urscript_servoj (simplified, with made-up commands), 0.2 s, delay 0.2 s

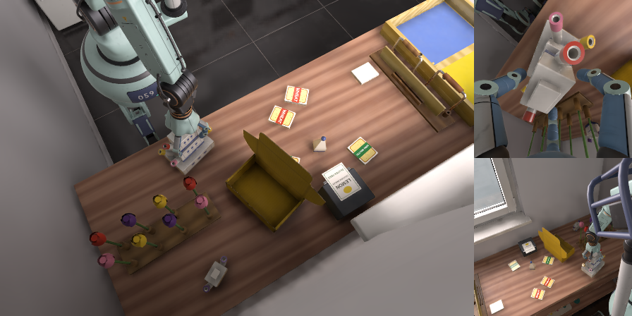R joints -9 18 134 -24 23 17, 324 20 136, 1 -14 -99, 97 25 -3, 89, tips 0 -55 146, 45 25 146, -45 26 146. Torso joints 278. Base. Camera 763 -21 1007, -32 15 -93, 51 86 -3
servoj([-0.1571, 0.3104, 2.3441, -0.4174, 0.3966, 0.2881])
rq_move(95)
set_thumb([0.000, -0.055, 0.146])
set_index([0.045, 0.025, 0.146])
set_middle([-0.045, 0.026, 0.146])
set_torso([0.278])
set_base([0.000, 0.000, 0.0000])

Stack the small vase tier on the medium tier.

servoj([-0.1758, 0.2016, 2.3335, -0.3308, 0.5113, 0.2096])
rq_move(98)
set_thumb([0.000, -0.051, 0.146])
set_middle([-0.044, 0.026, 0.146])
